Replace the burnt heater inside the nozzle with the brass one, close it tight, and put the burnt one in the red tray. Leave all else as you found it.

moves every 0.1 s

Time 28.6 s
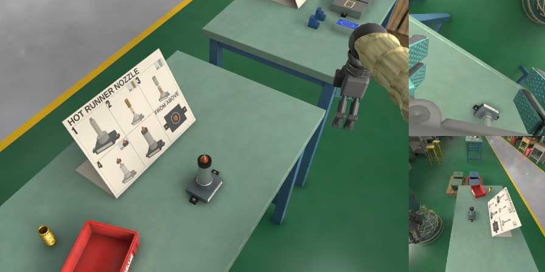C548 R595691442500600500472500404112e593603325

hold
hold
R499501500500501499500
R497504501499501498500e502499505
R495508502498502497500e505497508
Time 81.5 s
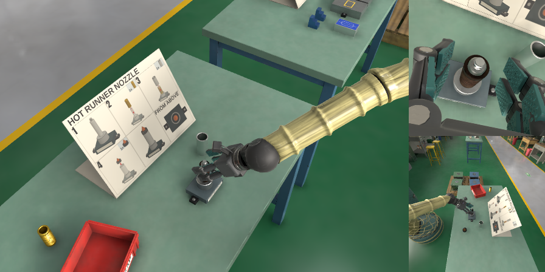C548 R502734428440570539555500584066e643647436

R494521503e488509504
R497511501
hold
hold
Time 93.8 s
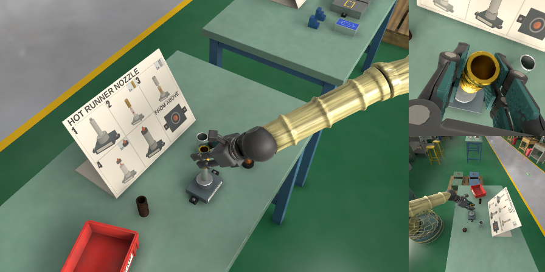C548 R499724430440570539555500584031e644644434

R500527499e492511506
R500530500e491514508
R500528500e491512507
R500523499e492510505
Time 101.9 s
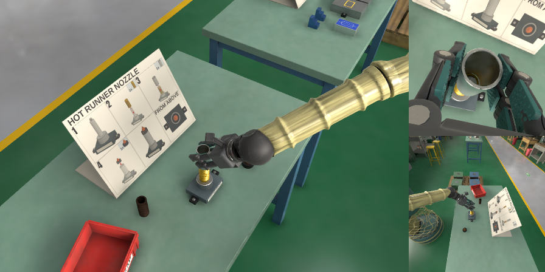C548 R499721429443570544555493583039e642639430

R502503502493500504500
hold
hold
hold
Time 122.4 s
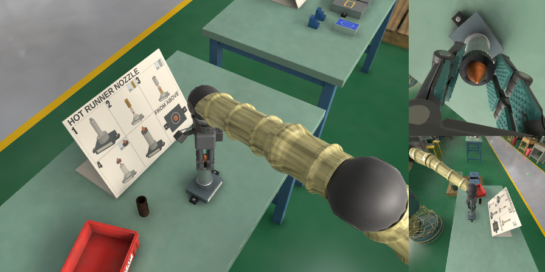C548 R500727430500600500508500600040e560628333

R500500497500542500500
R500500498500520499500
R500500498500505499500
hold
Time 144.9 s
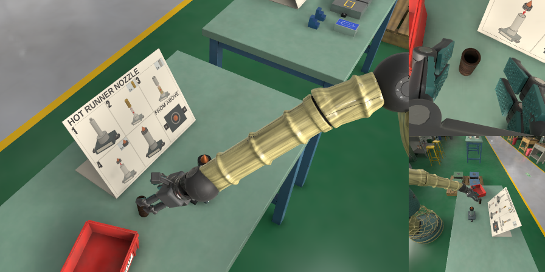C548 R462736404437571532545500589066e596625396

R496505498
hold
hold
R500502500
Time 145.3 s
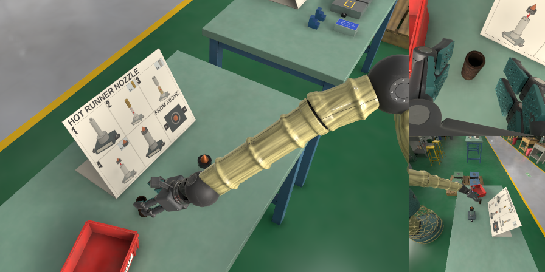C548 R461737403435569532544500590066e594625397

R495510502
R490519504
R486526505
R485528505
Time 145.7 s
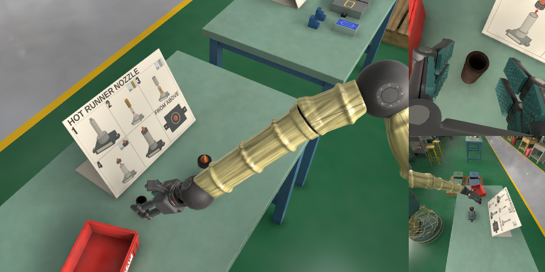C548 R457745405435569532544500590066e589630398

R487525505e483522510
R490520504e488519510
R495511503500500501500e494511506
hold
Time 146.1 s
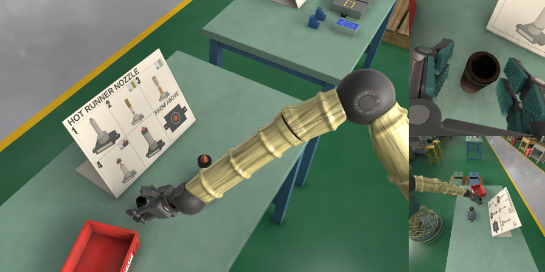C548 R453754407435569532544500590066e583638401

hold
hold
hold
hold
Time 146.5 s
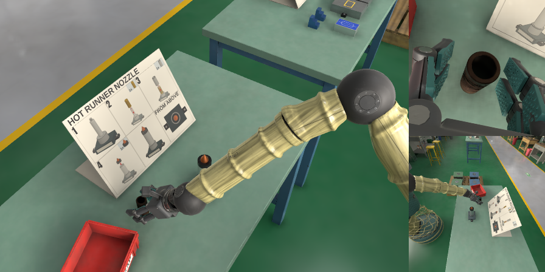C548 R453753407435569532544500590066e583638401

R500500500
hold
hold
R500500499500500500460
R500499499500500500460
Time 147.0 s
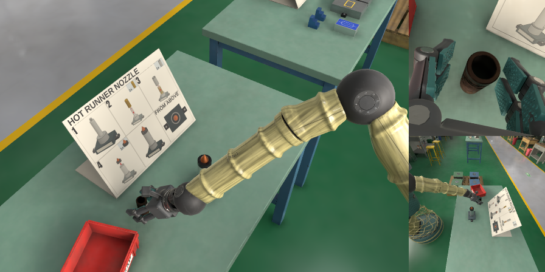C548 R453754407435569532544500590057e583638401

R500499499500500500460
R500499500500500500460
R500500500500500500490
R500500500500500500490
R500494499500500500490
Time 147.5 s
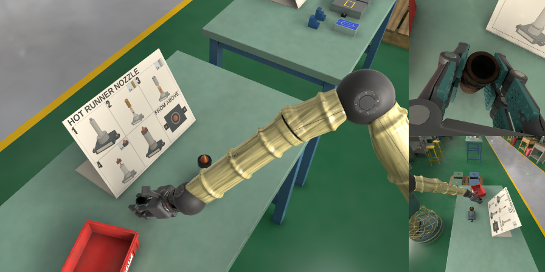C548 R453753407435569532544500590031e583638401

R500482499
R497469495500499500500
R494458488500498500500e508477480
R488460477500496500500e504480478
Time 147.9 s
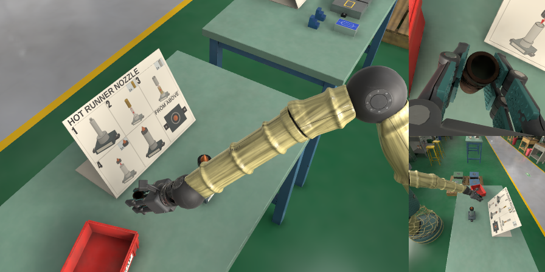C548 R451742405434568531543500590031e586630395

R481470467500494500500e495487478
R475481461501493500500e487495479
R473488457500493500500e484501481
R473492456500492500500e482505484
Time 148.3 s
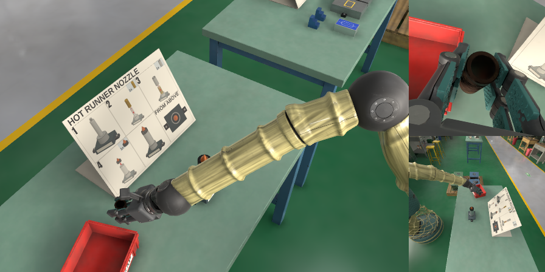C548 R441733389432569525534500594031e581627386

R474494456500492500500e481507485
R474498457500492501500e480509486
R474503457500492501500e479512486
R478504463500493500500
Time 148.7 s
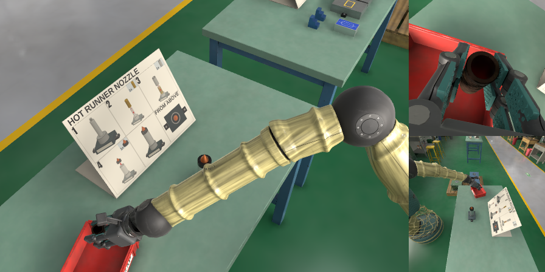C548 R429732370429569517523500597031e572631380

R484504473500495500500
R491501485499497501500
R497501494
R500499499500499500500
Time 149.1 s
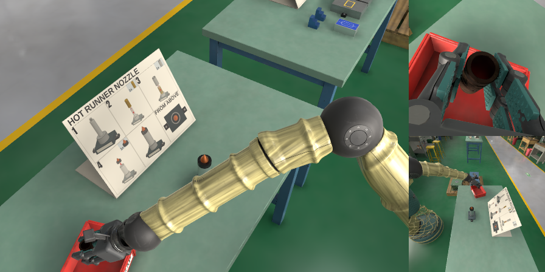C548 R424734363428568513518500598031e568634377

hold
hold
hold
R500510500
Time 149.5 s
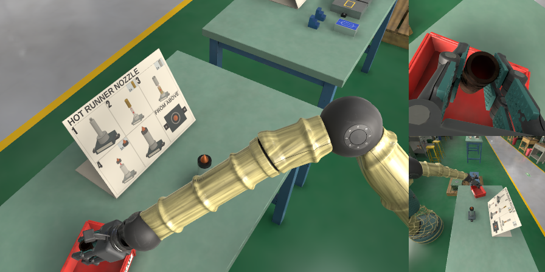C548 R424734363428569513517500598031e568634377

R500521500e491506495
R500532500e487510494
R500535500e486513495
R500528500e489512498
